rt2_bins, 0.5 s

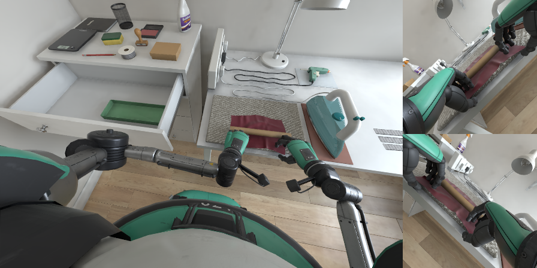R 378 -253 22, 35 10 -93, 89 26 37, 31, tips 15 26 124, 21 68 125, 4 75 125, -12 65 122, -28 67 109. L 380 -89 23, 36 -8 -93, -89 26 -37, 24, tips 15 -27 124, 21 -66 126, 4 -67 126, -13 -64 122, -28 -67 109. Base. Camera 126 13 533, 48 10 -87, 17 -99 -2

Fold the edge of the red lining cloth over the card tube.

0 123 130 130 131 112 128 201 128 132 128 128 123 128 128 128 128 128 121 128 128 122 128 124 126 129 124 112 128 239 128 122 128 128 135 128 128 134 128 128 136 128 128 136 128 128 128 128
